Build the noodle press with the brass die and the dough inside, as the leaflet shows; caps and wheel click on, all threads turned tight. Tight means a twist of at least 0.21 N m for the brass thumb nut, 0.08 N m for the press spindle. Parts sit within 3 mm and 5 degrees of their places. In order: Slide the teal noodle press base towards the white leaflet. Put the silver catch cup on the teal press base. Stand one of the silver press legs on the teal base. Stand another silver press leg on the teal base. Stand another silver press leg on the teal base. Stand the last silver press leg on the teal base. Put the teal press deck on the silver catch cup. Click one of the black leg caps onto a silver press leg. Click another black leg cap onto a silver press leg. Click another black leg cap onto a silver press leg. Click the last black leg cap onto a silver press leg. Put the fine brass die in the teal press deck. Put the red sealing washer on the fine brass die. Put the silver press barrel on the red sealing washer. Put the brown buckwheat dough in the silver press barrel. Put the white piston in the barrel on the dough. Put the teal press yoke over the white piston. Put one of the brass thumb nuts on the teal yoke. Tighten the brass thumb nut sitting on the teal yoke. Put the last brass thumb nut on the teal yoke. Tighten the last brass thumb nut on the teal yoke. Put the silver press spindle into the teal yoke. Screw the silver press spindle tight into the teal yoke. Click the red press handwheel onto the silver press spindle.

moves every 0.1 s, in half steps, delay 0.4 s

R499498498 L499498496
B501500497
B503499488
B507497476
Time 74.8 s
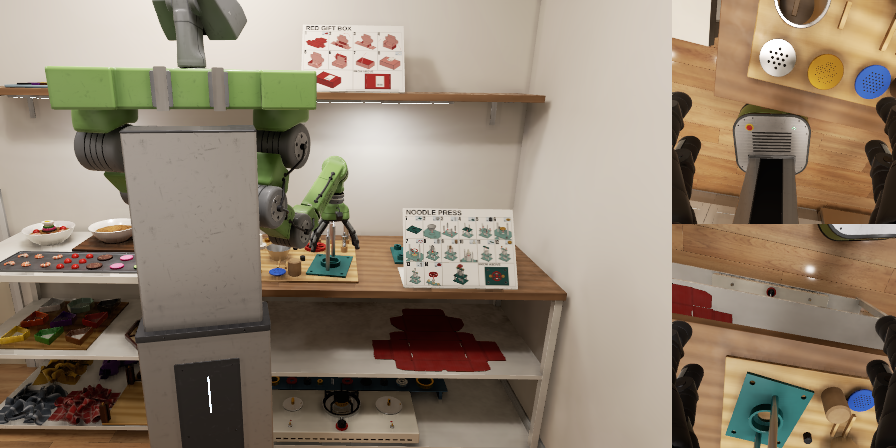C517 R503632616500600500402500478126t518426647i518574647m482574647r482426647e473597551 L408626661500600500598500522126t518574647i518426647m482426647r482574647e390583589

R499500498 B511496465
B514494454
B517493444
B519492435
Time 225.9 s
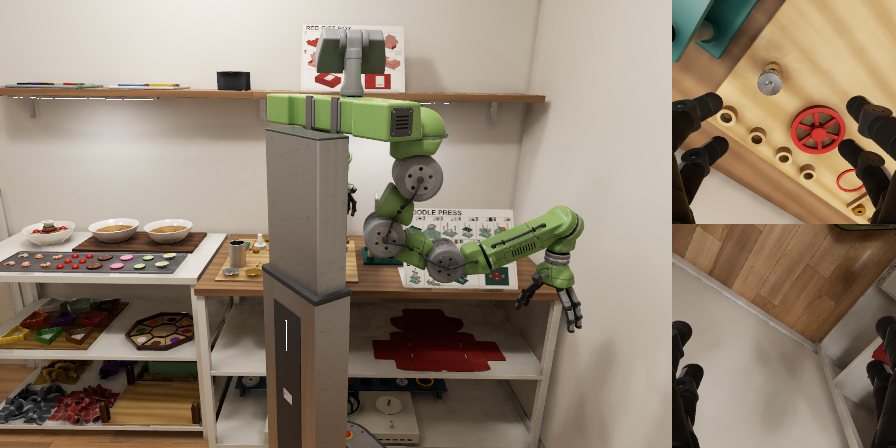C517 R646647530500600500440500580126t518426647i518574647m482574647r482426647e573610531 L506639727501600501424501435088t519552647i518448647m482448647r482552647e499601656

L410530437498492502500
L410530437500492502500
L410530435500492502500
L412530433498490502500
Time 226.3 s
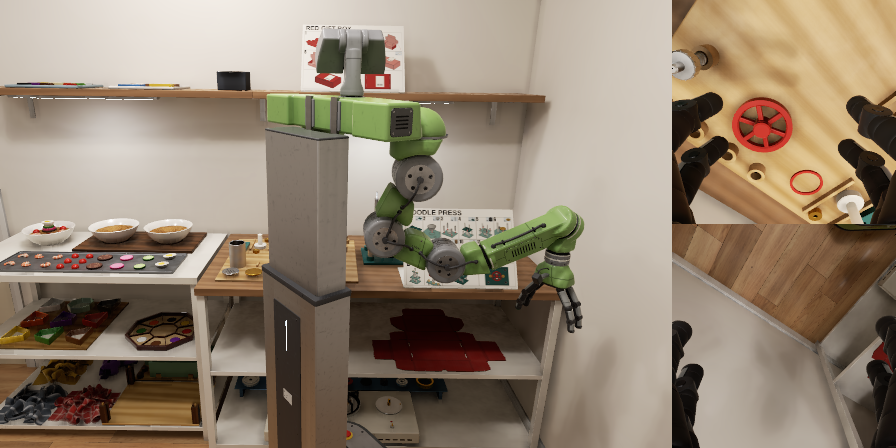C517 R646647530500600500440500580126t518426647i518574647m482574647r482426647e573610531 L484646714501600500428501430088t519552647i518448647m482448647r482552647e491608641

L412530431498490500500
L415530429498490500500
L417530427500490502500
L417530425500490502500
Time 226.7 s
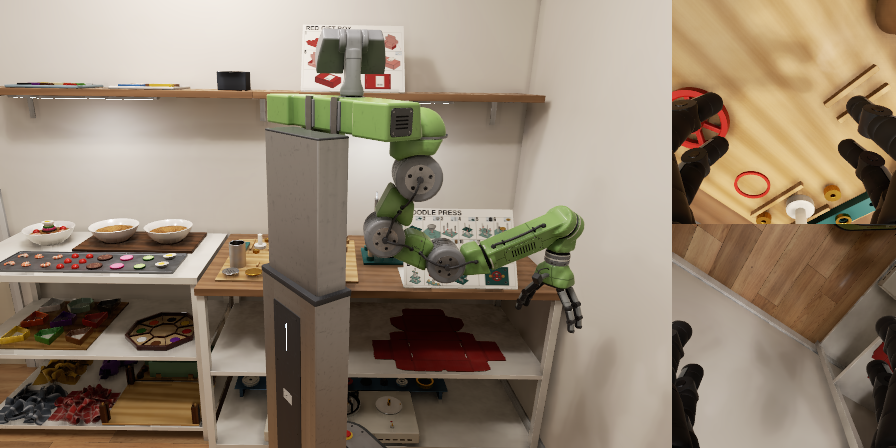C517 R646647530500600500440500580126t518426647i518574647m482574647r482426647e573610531 L468651703500600501432501427088t519552647i518448647m482448647r482552647e488611633

L419530426498488502500
L419528424498488502500
L421530424498488502500
L425528426500488502500
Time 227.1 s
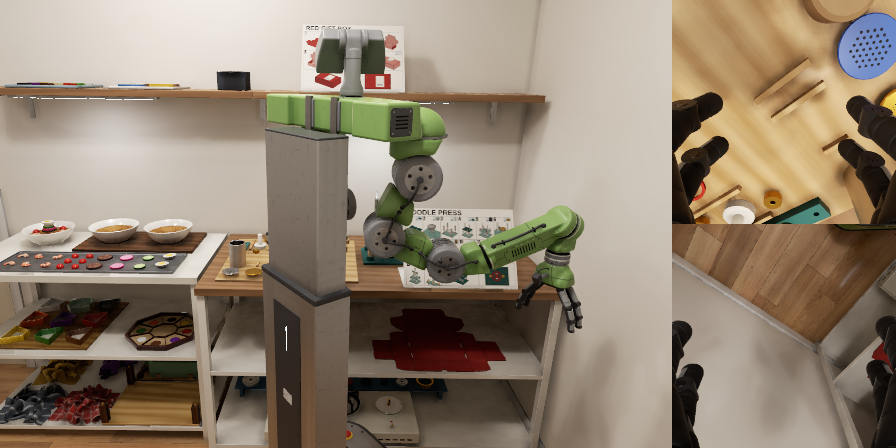C517 R646647530500600500440500580126t518426647i518574647m482574647r482426647e573610531 L448658686501600501438501421088t519552647i518448647m482448647r482552647e486616622

L438522438500490502500
L455516451498492502500
L475510473
hold
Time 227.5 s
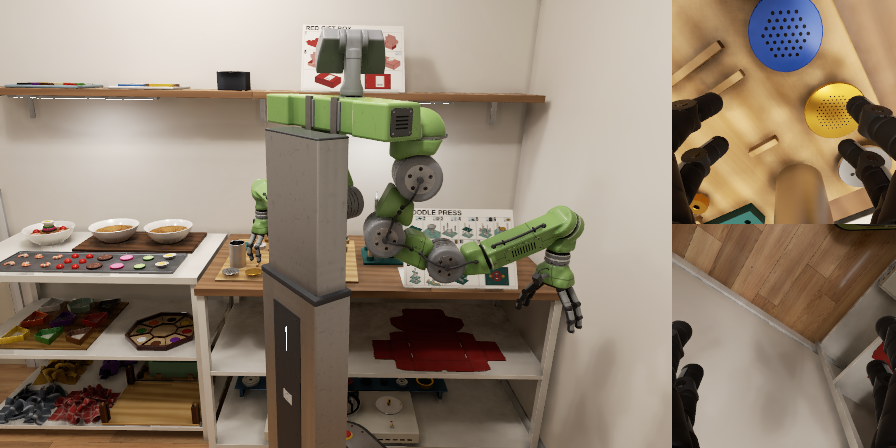C517 R646647530500600500440500580126t518426647i518574647m482574647r482426647e573610531 L434664672501600500444501417088t519552647i518448647m482448647r482552647e486618619

L500500500500498500500
hold
hold
hold
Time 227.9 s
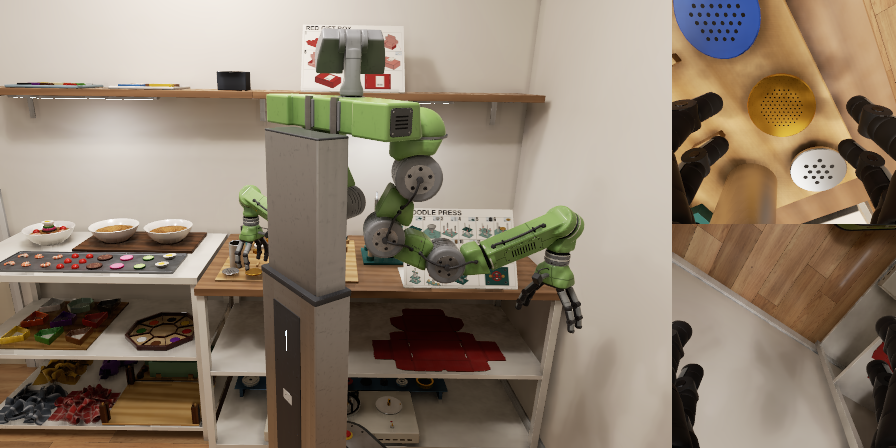C517 R646647530500600500440500580126t518426647i518574647m482574647r482426647e573610531 L426667664500600500448500414088t519552647i518448647m482448647r482552647e485619617

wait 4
L500520502t500492500i500506500m500506500r500495500
L500538504t500486500i500511500m500511500r500489500
L500546504t500487500i500512500m500512500r500488500
L500542500i500512500m500512500r500488500
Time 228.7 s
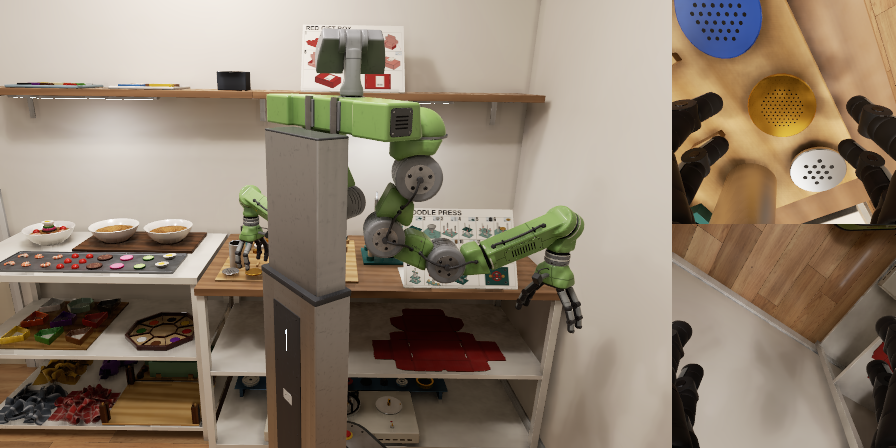C517 R646647530500600500440500580126t518426647i518574647m482574647r482426647e573610531 L426667664500600500449500414088t519552647i518448647m482448647r482552647e485619617

L500526500i500512500m500512500r500488500
Lt500497500i500512500m500512500r500488500
Lt500491500i500505500m500505500r500495500
Lt500495500i500499500m500501500r500500499
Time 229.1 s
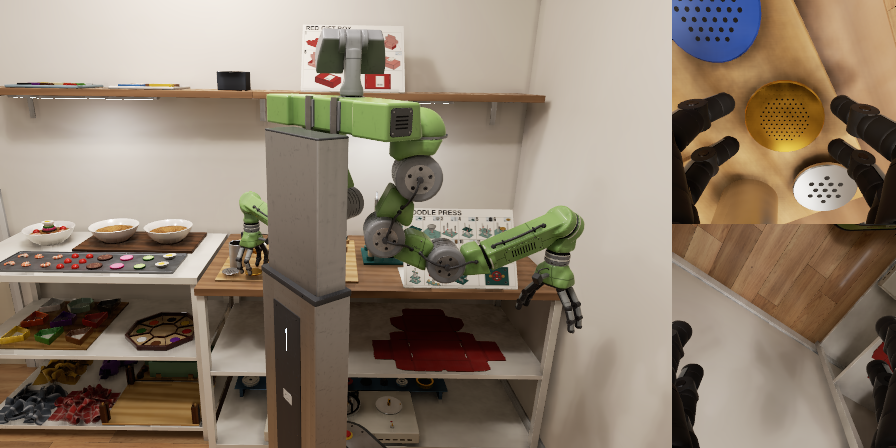C517 R646647530500600500440500580126t518426647i518574647m482574647r482426647e573610531 L426674664500600500449500414065t519539647i518458647m482458647r482542647e485622617

L500500498t500498499i500505499m500505499r500495499
L500496498t500494498i500515497m500515497r500487497
L500474500t500488497i500523494m500522494r500479495
L503450506t500486497i500523494m500522494r500477495
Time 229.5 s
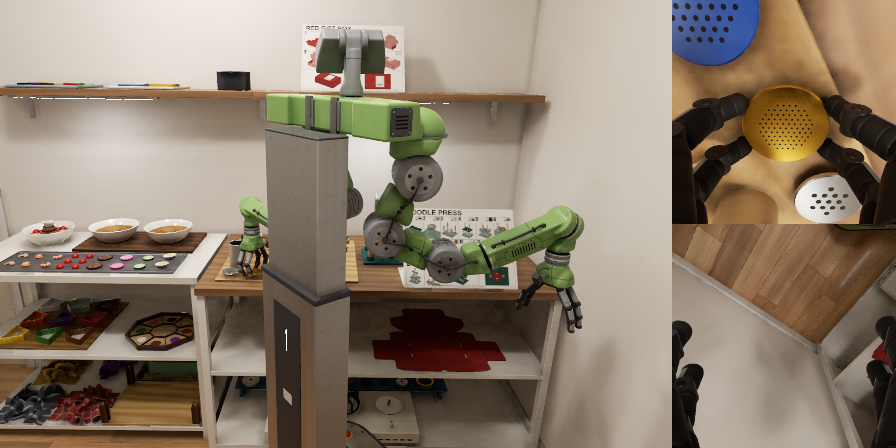C517 R646647530500600500440500580126t518426647i518574647m482574647r482426647e573610531 L426676665500600500449500414053t519535647i518465647m482467647r482534647e485623617

L512440521
L524442539m500519495r500478495
L540448558500500500500
L555454574i500521495
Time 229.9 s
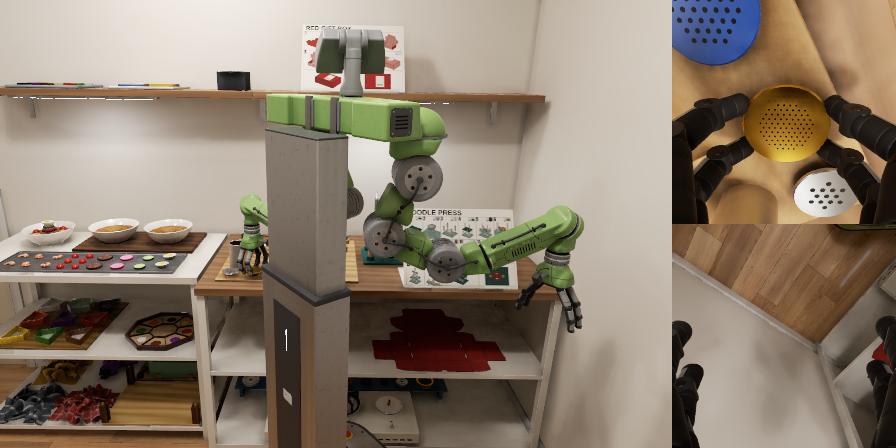C517 R646647530500600500440500580126t518426647i518574647m482574647r482426647e573610531 L426672665500600500449500414051t519535646i518468646m482470646r482533646e485622617

L564458581
L569458579
Re500502500 L573458576e501472532
L575460572
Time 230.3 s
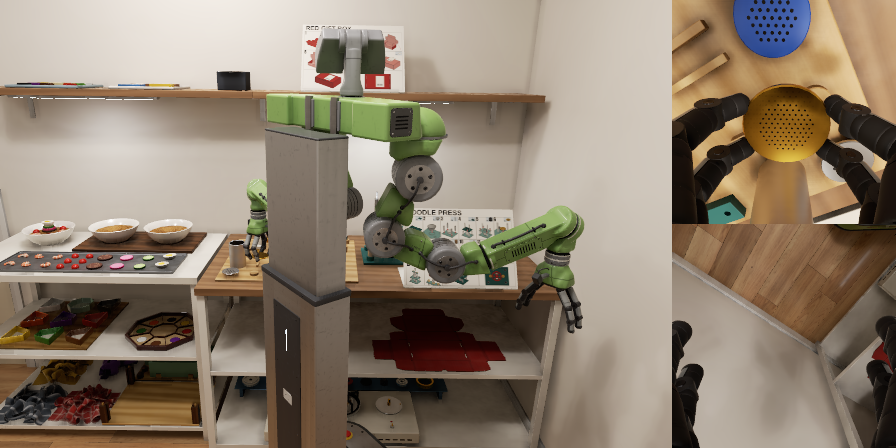C517 R646647530500600500440500580126t518426647i518574647m482574647r482426647e573610531 L433662674500600500449500414051t519535646i518468646m482470646r482533646e484619620

L577458570
L580458566
L582458564
L584458563502498498500
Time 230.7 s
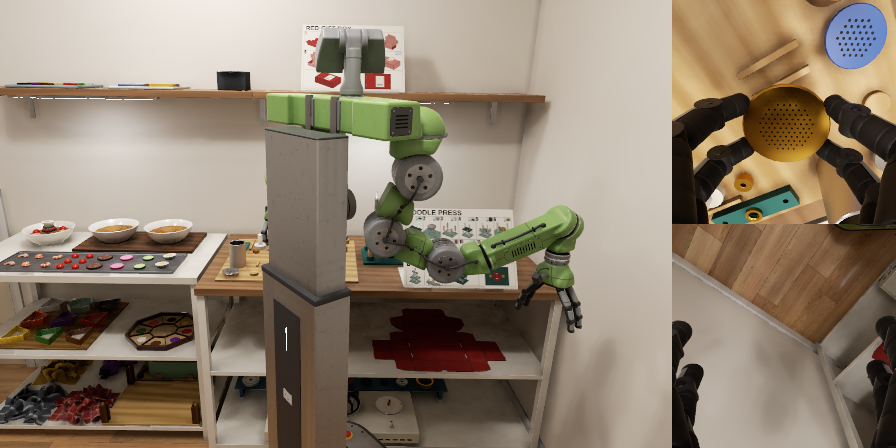C517 R646647530500600500440500580126t518426647i518574647m482574647r482426647e573610531 L450652693499600500449499414051t519535646i518468646m482470646r482533646e484613628

L587458559
L587456557
L589458553
L589458551
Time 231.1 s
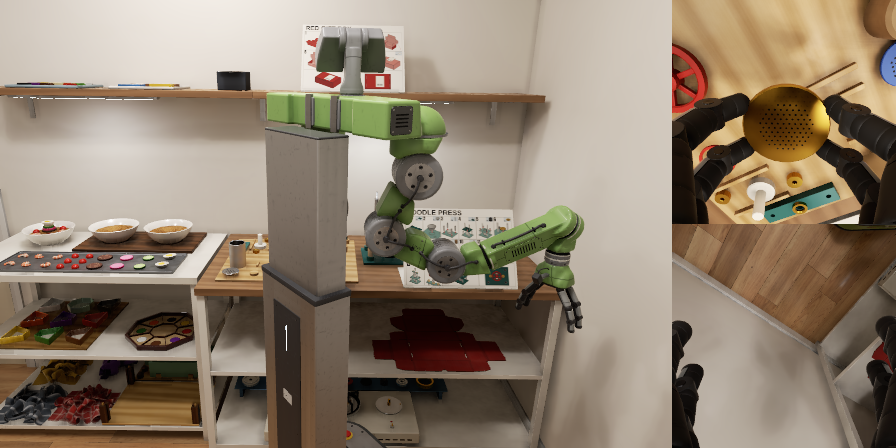C517 R646647530500600500440500580126t518426647i518574647m482574647r482426647e573610531 L467644707499600500450499414051t519535646i518468646m482470646r482533646e486608637

L590458549
L592456547
L594456545
L594456542500498498500
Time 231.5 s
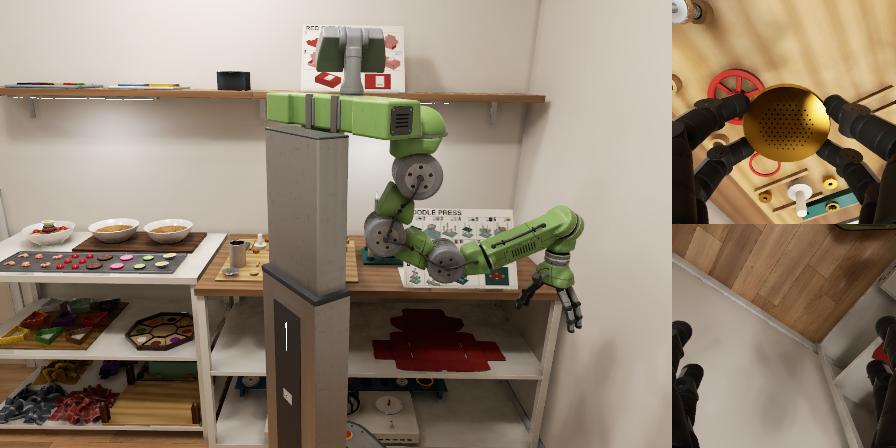C517 R646647530500600500440500580126t518426647i518574647m482574647r482426647e573610531 L484637717499600500450499413051t519535646i518468646m482470646r482533646e490603645

L595458538
L597458536
L599456534
L600456530
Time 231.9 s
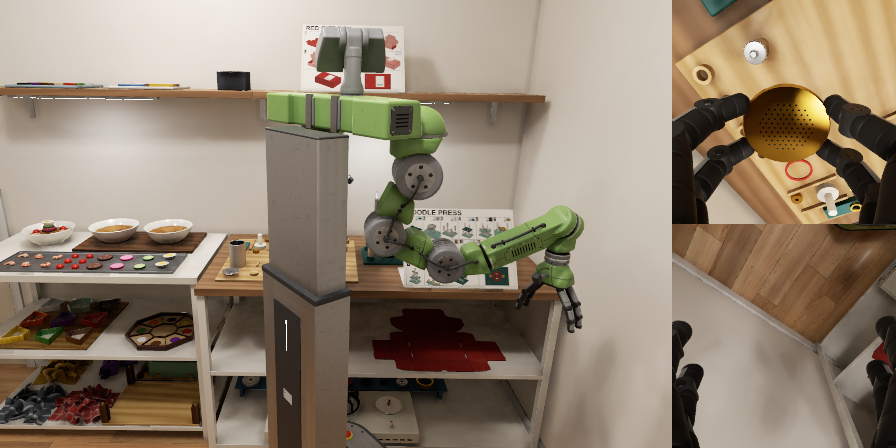C517 R646647530500600500440500580126t518426647i518574647m482574647r482426647e573610531 L506627729500600499450499413051t519535646i518468646m482470646r482533646e498592657

L602456524
L601458518
L598462510502498498500
L593470499
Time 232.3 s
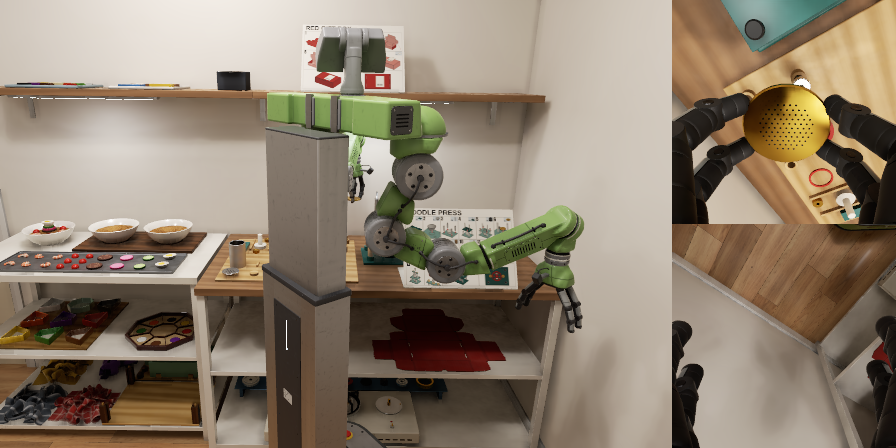C517 R646647530500600500440500580126t518426647i518574647m482574647r482426647e573610531 L527619736500600499451499413051t519535646i518468646m482470646r482533646e508583667

L588482485
L584492468
L563498448
L541500436502498500500
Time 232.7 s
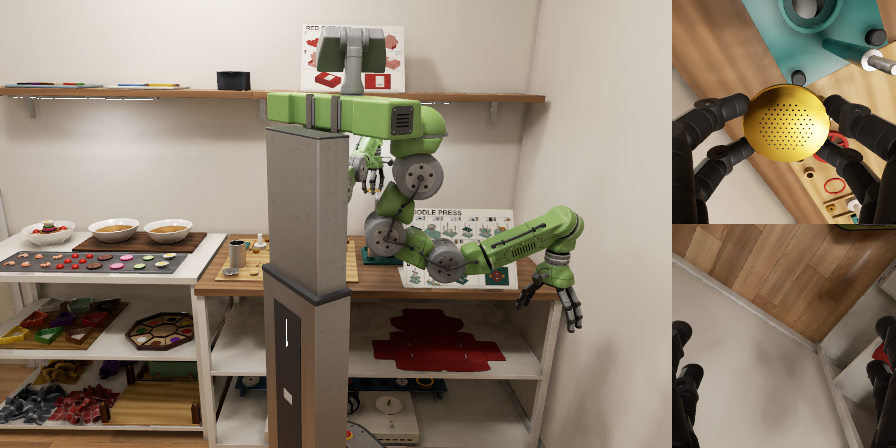C517 R646647530500600500440500580126t518426647i518574647m482574647r482426647e573610531 L548612739500600499452499412051t519535646i518468646m482470646r482533646e520576673

L516510441
L501526452
L493556467
L494582479
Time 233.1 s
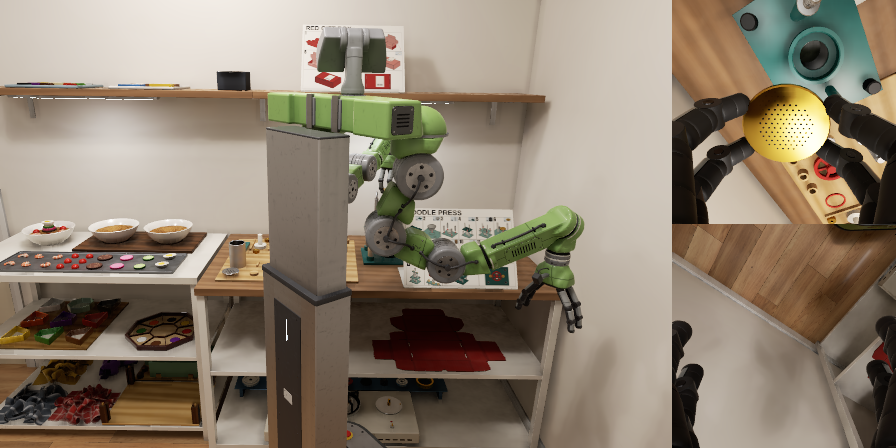C517 R646647530500600500440500580126t518426647i518574647m482574647r482426647e573610531 L562611730500600500452500412051t519535646i518468646m482470646r482533646e526576667

L495602485498500500500
L495604485
L495590485
L495566487
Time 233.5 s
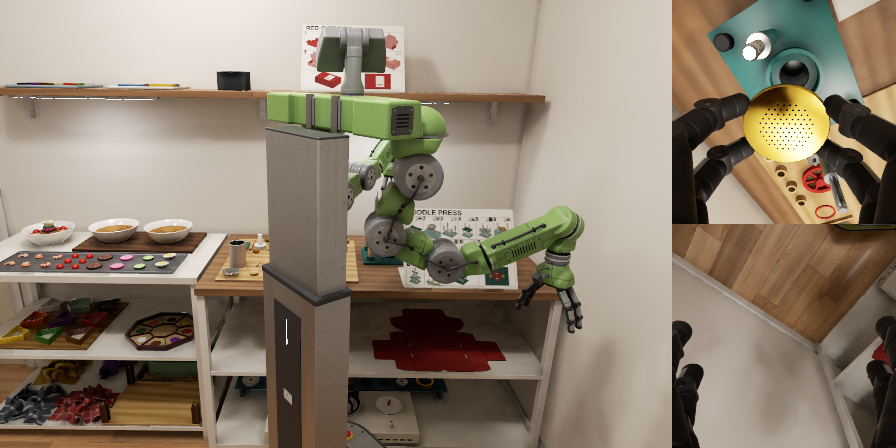C517 R646647530500600500440500580126t518426647i518574647m482574647r482426647e573610531 L562622722500600501452500412051t519535646i518468646m482470646r482533646e524587661

L495534491t499486497i501522494m501518495r501480495
hold
hold
hold
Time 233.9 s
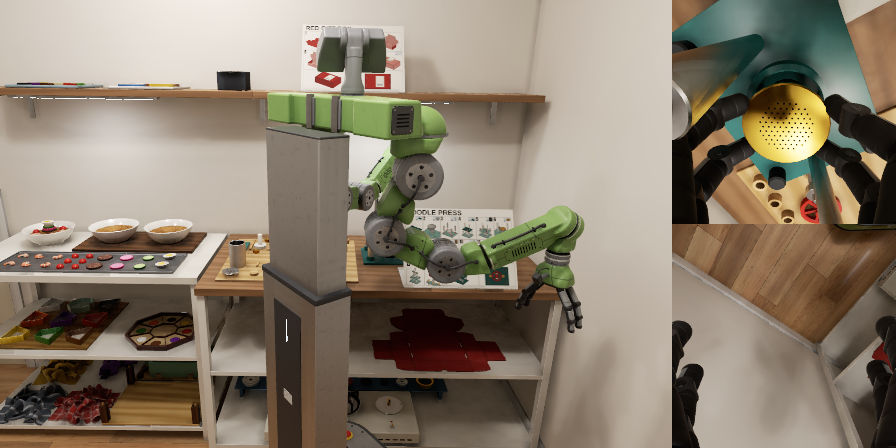C517 R646647530500600500440500580126t518426647i518574647m482574647r482426647e573610531 L562641720500600500452500412051t519535646i518468647m482470646r482532646e523603658

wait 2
L498496498
Li501522494m501518495r501480495
Li501522494m501518495r501480495
Li501522494m501518495r501480495
Li501522494m501518495r501480495
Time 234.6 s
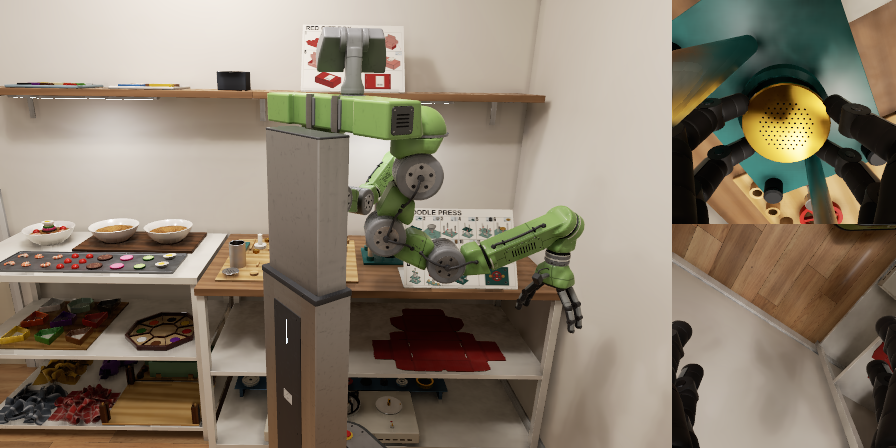C517 R646647530500600500440500580126t518426647i518574647m482574647r482426647e573610531 L561642720500600500452500412051t519535646i518468647m482470646r482532646e523604658

L498498500498500496500i501522494m501518495r501480495
L496500504499500490500i501522494m501518495r501480495
L494506503499500490500i501522494m501518495r501480495
L496516502499500494500i501522494m501518495r501480495e492508501
L498516500i501522494m501518495r501480495e496504500
L498508498i501522494m501518495r501480495e500502500
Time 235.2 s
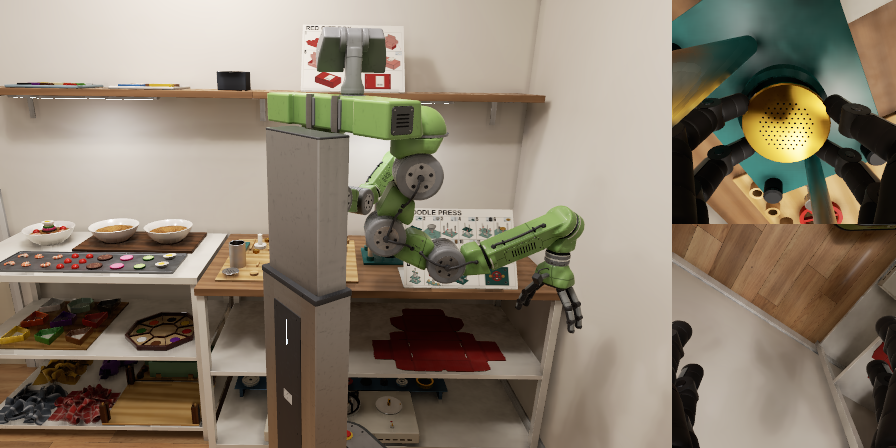C517 R646647530500600500440500580126t518426647i518574647m482574647r482426647e573610531 L561642720502600499452500412051t519535646i518468647m482470646r482532646e522604658

Li501522494m501518495r501480495e500502500
Li502522494m502518495r502481495
Li502522494m502518495r502481495
Lt499493499i501511498m501509498r501490498
